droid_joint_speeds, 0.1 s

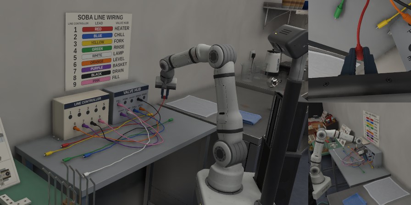R joints 55 13 100 -20 48 49, 329 -489 137, -2 -42 -91, 100 -5 1, 13. Torso joints 370. Base. Camera 436 1271 681, -3 -95 -32, -100 0 9

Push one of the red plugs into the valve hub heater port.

[-0.19, -0.31, 0.20, 0.28, -0.04, -0.66, 1.00, 0.000, 0.000, 0.000, 0.00]
